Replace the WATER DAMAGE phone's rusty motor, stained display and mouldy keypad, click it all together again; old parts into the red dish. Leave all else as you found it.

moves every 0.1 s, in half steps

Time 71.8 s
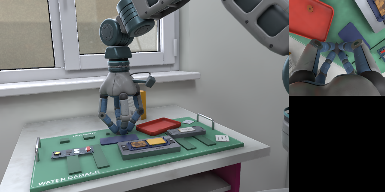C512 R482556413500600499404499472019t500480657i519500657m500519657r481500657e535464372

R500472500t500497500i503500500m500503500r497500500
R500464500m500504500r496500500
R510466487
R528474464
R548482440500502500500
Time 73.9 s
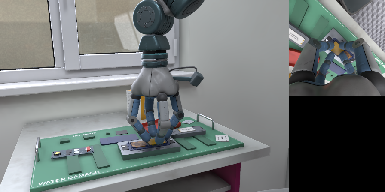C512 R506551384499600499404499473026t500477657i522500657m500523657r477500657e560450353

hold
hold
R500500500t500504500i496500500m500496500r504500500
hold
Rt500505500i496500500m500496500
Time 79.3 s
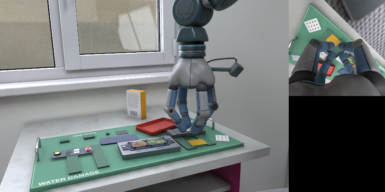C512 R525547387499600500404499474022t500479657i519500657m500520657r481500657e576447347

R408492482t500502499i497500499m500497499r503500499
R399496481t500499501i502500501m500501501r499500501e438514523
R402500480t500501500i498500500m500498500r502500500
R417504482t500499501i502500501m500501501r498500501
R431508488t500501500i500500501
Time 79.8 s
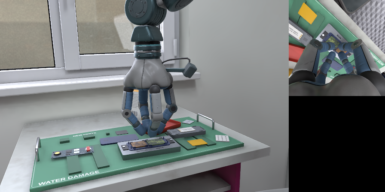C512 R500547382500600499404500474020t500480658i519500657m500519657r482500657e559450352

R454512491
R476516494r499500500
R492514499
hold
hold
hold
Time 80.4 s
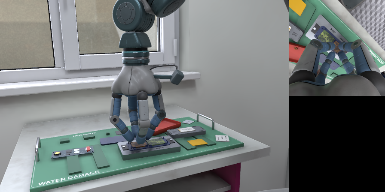C512 R495550381499600499404499474020t500480658i519500658m500519658r480500657e554452354

R500508500
R500514500
R500514500
R500508500
hold
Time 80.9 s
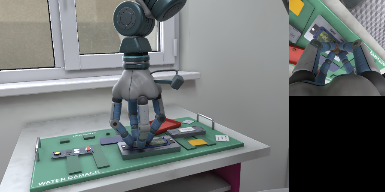C512 R495552381499600499404499473020t500480658i519500658m500519658r480500657e553452354

hold
Rt500505500i494500500m500495500r504500500
hold
Rt500505500i494500500m500494500r504500500
Rt500501500i494500500m500499500r505500501
R500502500t500500499i494500499r504500500
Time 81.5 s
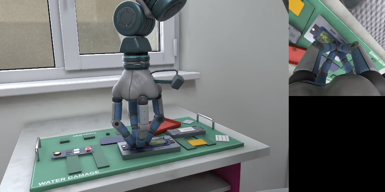C512 R495552381499600499404499473014t500484658i514500658m500516659r485500657e553452354

Ri499500499r505500500
Rt500503499i496500498m500496498r503500498
hold
Rr502500498
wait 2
R500492500
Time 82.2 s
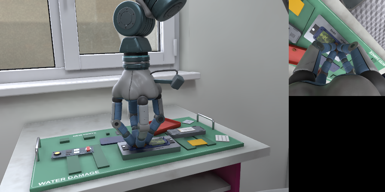C512 R495552381499600499404499473014t500484658i513500659m500516658r485500658e553452354

R500480500
R500468500
R502464505
R508476532500504500500
R515490561500510500500
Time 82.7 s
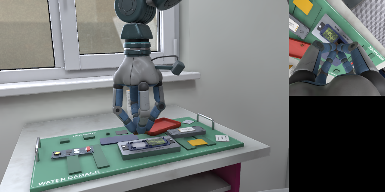C512 R496545386499600500403499475014t500484658i513500659m500516658r485500658e555451354

R521502587498516499500
R525510600500518500500
R526516602501520498500
R523520593501518498500
R517526572502512501500
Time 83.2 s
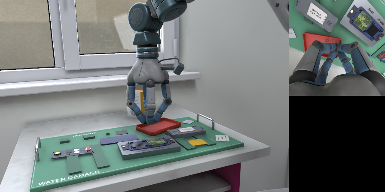C512 R503549411500600498400500491014t500484658i513500659m500516658r485500658e552456365

R512530549502508501500
R507528525
R501524507
R500514500
R499508497
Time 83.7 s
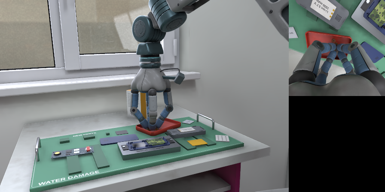C512 R504555416500600499400500494014t500484658i513500659m500516658r485500658e550459370

hold
hold
R500500500
hold
hold
R500502500
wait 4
Rt500502499i498500499m500498499r501500500
Rt500499499i503500499m500501499r498500500
Rt500497499i506500499m500503499r496500500
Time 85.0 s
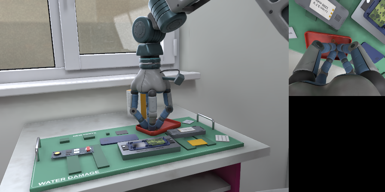C512 R504555416500600499400500494014t500483658i514500658m500516658r485500658e550459370

R500502500
Rr496500500
Rr497500500
hold
hold
hold
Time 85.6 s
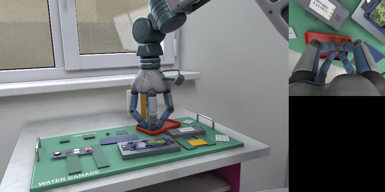C512 R504555416500600499400500494019t500481657i519500658m500519657r480500657e550459370

hold
R500490500r501500500
R500478500
R500468500
R504466502
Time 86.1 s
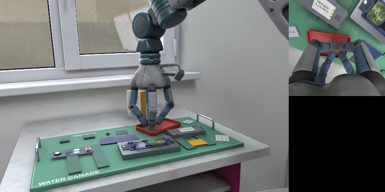C512 R504551416500600499400500494019t500481657i519500658m500519657r481500657e551458369

R518476510e519500497
R532490516
R538500518
R531502518
R523502512
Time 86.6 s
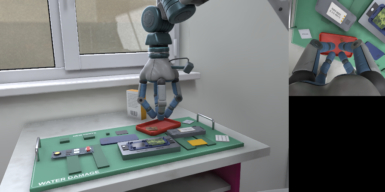C512 R511548419500600499400500494020t500481657i519500658m500519657r481500657e556458369

R515502506
R507500503
hold
hold
hold
Rt500496502i506500502m500504502r494500502
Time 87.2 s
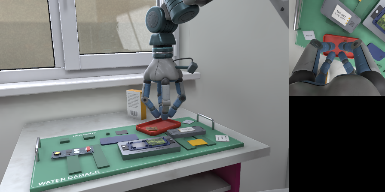C512 R513548420500600499400500494020t500481657i519500658m500519657r481500657e557457369

Rt500479506i530500507m500522506r469500507
Rt500452507i571500501m500548507r429500501
Rt500443501i591500484m500564500r409500484
Rt500447494i570500481m500556495r431500481
Rm500535492
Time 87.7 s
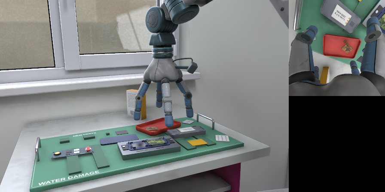C512 R513548420500600499400500494150t500415661i609500650m500584661r392500650e557457369

Ri516500489m500516495r486500491
Ri508500493r488500491
Ri507500494r490500492
R500498500t500511500i507500494m500489500
R500492500m500488500
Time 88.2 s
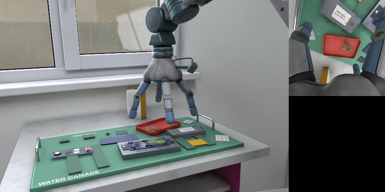C512 R513548420500600499400500494156t500413658i622500640m500588658r377500639e557457369

R506490502500496500500t500510499
R512492507500486500500t500510499m500491499r499500499
R521496511500476500500t500511499m500490499
R527498514500470500500t500512500m500489500
R530498515500464500500t500512500m500489500
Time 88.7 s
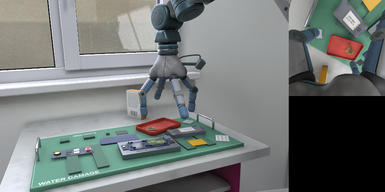C512 R518546423500600499403500475124t500430657i624500638m500572658r376500638e559457369

R533498519500462500500t500513500m500488500
R535500519500460500500t500512500m500489500
R534502517500460500500t500512500m500489500
R534502517502460501500t500512500m500488500
R534502517502460501500t500512500m500488500
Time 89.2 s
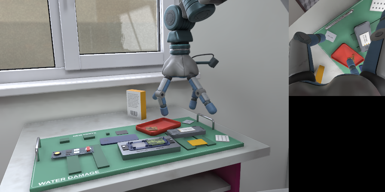C512 R527547428500600500420499441088t500449657i624500638m500556658r376500638e564458371

R534506517500462500500t500512500m500488500
R531512518500464500500t500512500m500488500
R524518515500470500500t500512500m500488500
R516526509500482500500t500512500m500487500
R507526503500492500500t500512500m500487500
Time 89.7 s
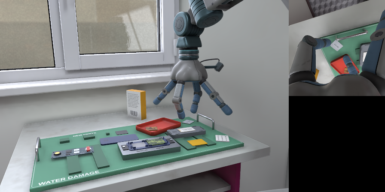C512 R534551431500600499438499422052t500468658i624500638m500538658r376500638e566459373

R503518499t500512500m500487500
R500510500t500511500m500487500
R500504500t500505500m500487500
Rm500497499
Rt500503499i498500502m500496498r501500501
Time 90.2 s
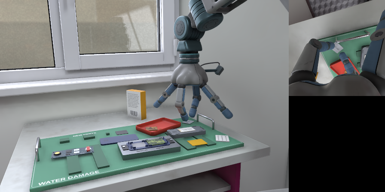C512 R534553431500600499438499422026t500478658i624500638m500523658r376500638e566460374

R500500500t500502500i499500500m500496500r500500499
R500506500t500502499i499500501m500496499r501500501
R500512500i498500502r502500502
R498516499t500499500i501500499m500501500r499500499
R498512499t500501500i499500501m500499500r501500501
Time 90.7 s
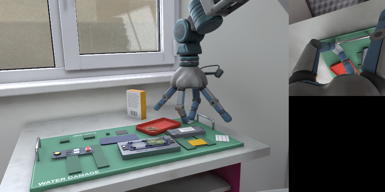C512 R533556431500600499438499422021t500480657i623500639m500520657r377500639e566461374

R500506500t500501500
Rt500501500m500499500
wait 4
Rt500501500i499500501m500498500r501500501
R500500500i498500502m500498499r502500502
Rr503500502
Rt500502499i498500502m500498499r503500502
Rr502500502
Ri498500501r505500504
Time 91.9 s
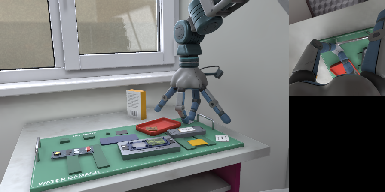C512 R534556431500600499438499422016t500483656i620500642m500518656r381500643e566461375

hold
Ri499500501r503500502
Ri496500503r502500501
Rt500499500m500500501
Rt500499501i498500501r499500499
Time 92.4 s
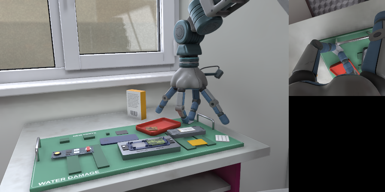C512 R534556431500600499438499422016t500483656i615500645m500517657r385500646e566461375

Ri501500499r498500499
Rt500499501m500501500r497500498
Ri503500498r497500498
hold
R500500500i503500498r497500498
R500496500
R500490500m500499500r500500499
R500488500t500498501i505500496m500501501r495500496
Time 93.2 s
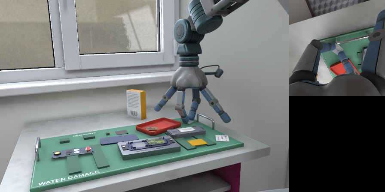C512 R534555431500600499438499422017t500482657i620500642m500518657r381500642e566461374

R500488500
hold
hold
hold
R500506500
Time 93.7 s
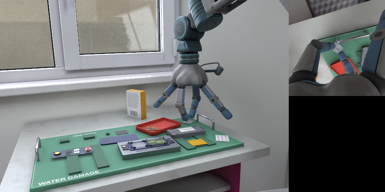C512 R534554431500600499438499422019t500481658i624500638m500519657r376500638e566460374

R500512500
R500512500500502500500
R500508500
hold
R500502500
Rt500506500m500495500
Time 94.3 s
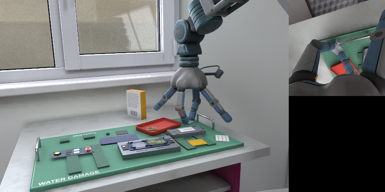C512 R534556431500600499437499422019t500481658i624500638m500519657r376500638e566461375

hold
Rm500495500
Rt500506499m500500499
Rt500502498i499500500m500497498r501500501
Ri499500501
Rt500501499i498500502r502500501
Ri498500502r501500501
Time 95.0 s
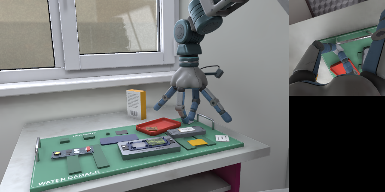C512 R533556431500600499437499422014t500485657i623500639m500518658r377500639e566461374

Ri497500502r502500501
R500500500i499500501r502500502
R501492498i499500501
R500480500
R500468500
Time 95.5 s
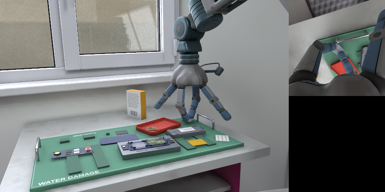C512 R534553431500600499437499422014t500485658i621500641m500518658r379500641e566460374

R497464497i501500499
R483470478500506500500
R467480460500516500500
R454490441498522499500
R448494430498524499500
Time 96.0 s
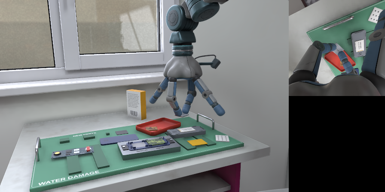C512 R526547421500600499428499431014t500485658i621500640m500518658r380500641e565456368

R443496425498526499500
R443498425498528499500
R445498426497526501500
R445498426497526501500e488496477
R445498426496526498500e485496478
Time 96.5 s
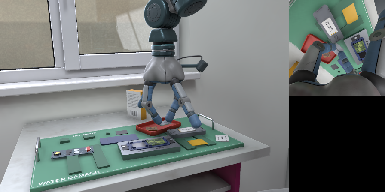C512 R511547401500600498413499451014t500485658i622500640m500518658r380500641e561453360

R445498426496526498500e483496480
R446500429498526499500
R450502433497524501500
R458506445497520501500
R470512459498514499500
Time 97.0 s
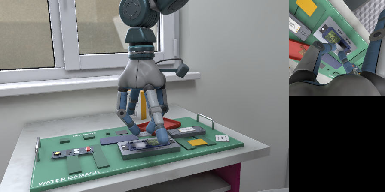C512 R498547384500600497404499471014t500485658i622500640m500518658r380500641e556452355

R482514477498508499500
R491514490
hold
R500502500
hold
hold
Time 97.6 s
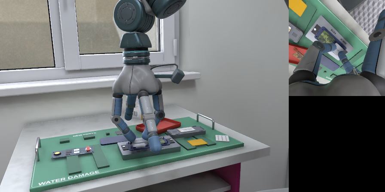C512 R496550381500600496404499473014t500485658i622500640m500518658r380500641e554452355

R500504500
R500508500502500501500
R500508500
R500506500
R500506500
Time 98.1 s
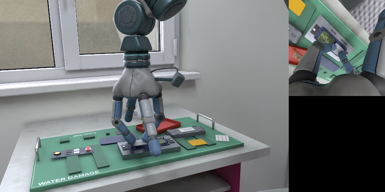C512 R496551382500600497404499473014t500485658i622500640m500518658r380500641e553453355

R500506500
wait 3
Rr499500499
Rt500500499i501500499m500498499r498500498
Rt500498499i502500498m500500499r497500497
Rt500497500r497500497
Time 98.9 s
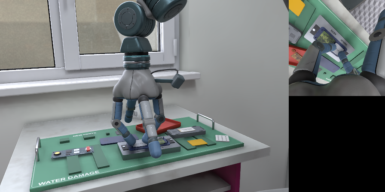C512 R496552381500600497404499473014t500484657i622500640m500518658r378500640e553453355

Ri502500498
Rt500499500
hold
hold
R500496500
R500490500
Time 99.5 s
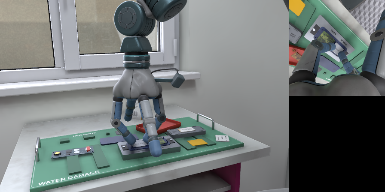C512 R496551382500600497404499473016t500482657i624500638m500518657r376500638e553453355

R500478500
R500472500
R500476500
R500486500
R500494500
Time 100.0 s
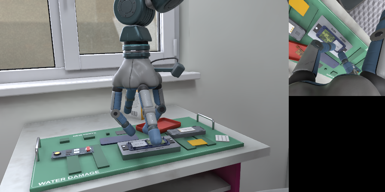C512 R496546381499600497404499473016t500482657i624500638m500518657r376500638e555452354

hold
hold
Rt500496502i499500501m500504502r501500502
Rt500478507i492500507m500522507r508500507
Rt500452507i481500514m500549507r519500514
Rt500436500i474500517m500565501r526500517
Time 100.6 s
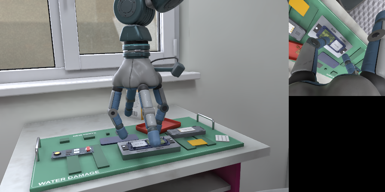C512 R496546381500600497404499473078t500450665i613500647m500547665r387500647e555452354

Rt500446493i476500513m500557494r524500513
Rt500468492
hold
hold
Rr501500501
R502498501t500512500i487500500m500489500r513500501
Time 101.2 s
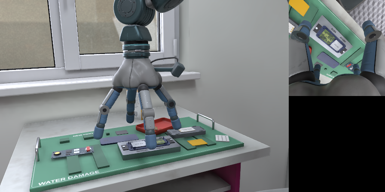C512 R496546381500600497404499473161t500407657i593500657m500593657r406500657e555452354

Rm500488500
R504500502t500511500i488500500m500489500r512500500
R508502501t500511499i489500499m500490499r510500499
R512500503t500511500i488500500m500489500r510500500
R514500504t500511500i488500500m500489500r511500500
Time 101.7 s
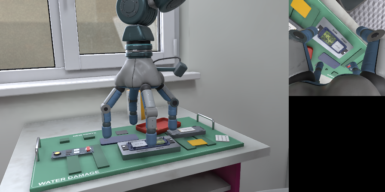C512 R497546382499600497404499473131t500426657i575500657m500576658r424500658e556451354

R514502504t500512500i487500500m500488500r512500500
R515502504503500499500t500512500i488500500m500489500r511500500
R517500505t500512500i488500500m500489500r511500500
R515500504502500501500t500512500i488500500m500489500r511500500
R515502504t500512500i488500500m500489500r511500500
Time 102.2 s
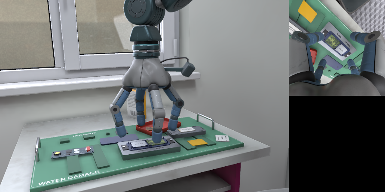C512 R502546383499600498404499473098t500444658i557500657m500560658r440500658e559451353

R516504503t500512500i488500500m500488500r512500500
R515504504t500512500i488500500m500488500r512500500
R514506504503502499500t500512500i488500500m500488500r512500500
R510508502t500512500i488500500m500487500r513500500
R504508502t500512500i488500500m500487500r513500500
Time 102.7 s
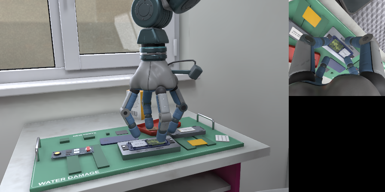C512 R505548384500600500404500474062t500462658i540500658m500543658r457500658e561450352

R502508501t500512500i488500500m500487500r513500500
R502506501t500512500i488500500m500487500r513500500
Rt500506500i489500500m500487500r513500500
Rt500504500i495500500m500494500r506500500
Rm500498499r502500499
